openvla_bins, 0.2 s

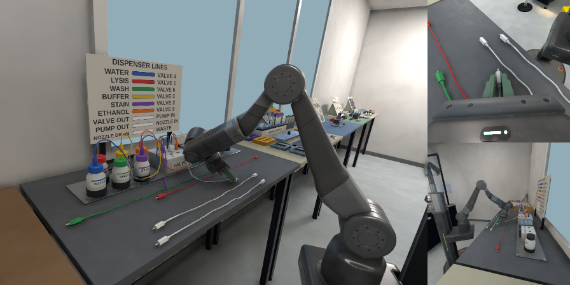R 72 142 933, 60 68 43, 30 30 -90, 14. Base. Camera 410, 9 -96 -28

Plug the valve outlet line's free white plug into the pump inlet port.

130 113 124 129 129 140 0 128 128 128
